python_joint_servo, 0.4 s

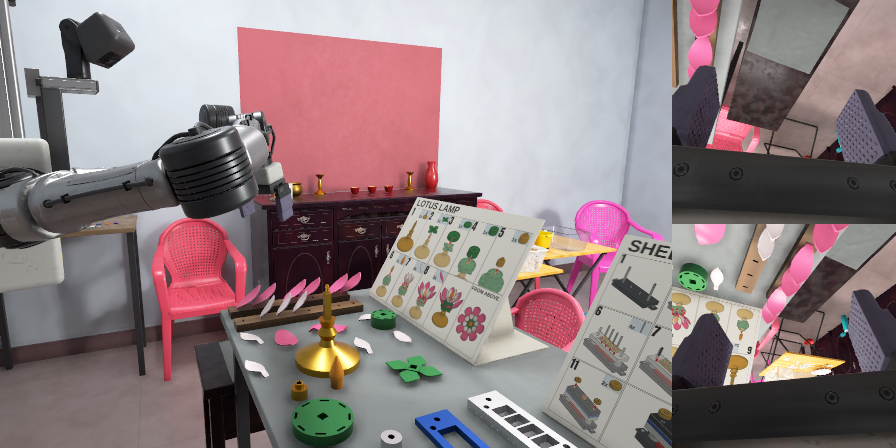R joints 108 59 -89 120 97 -88 37, 462 -249 1045, 24 11 -97, -42 91 0, 94. L joints 92 10 -65 98 96 -115 89, 448 -18 1077, 0 0 -100, 0 100 0, 94. Torso joints 224. Base. Camera 66 -1083 1178, 56 81 -17, 82 -57 0
right.servo_j([1.880, 1.029, -1.546, 2.101, 1.696, -1.528, 0.652])
right.gripper.move(0.094)
left.servo_j([1.606, 0.182, -1.127, 1.707, 1.674, -2.011, 1.555])
left.gripper.move(0.094)
torso.move(0.224)
base.move(0.000, 0.000, 0.000)

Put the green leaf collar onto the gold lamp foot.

right.servo_j([1.834, 1.116, -1.604, 2.024, 1.664, -1.509, 0.589])
right.gripper.move(0.089)
left.servo_j([1.605, 0.182, -1.128, 1.707, 1.673, -2.010, 1.555])
